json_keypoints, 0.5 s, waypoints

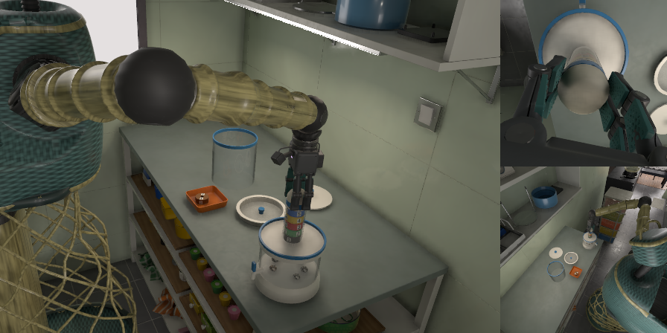R 645 -445 281, 0 0 -100, 20 98 0, 54. Base. Camera 162 -1319 884, 32 82 -47, 94 -33 7
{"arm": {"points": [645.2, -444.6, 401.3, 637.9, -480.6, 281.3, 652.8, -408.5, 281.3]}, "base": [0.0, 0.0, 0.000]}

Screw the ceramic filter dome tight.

{"arm": {"points": [645.0, -444.1, 401.4, 615.0, -455.2, 281.4, 675.1, -433.0, 281.4]}, "base": [0.0, 0.0, 0.001]}
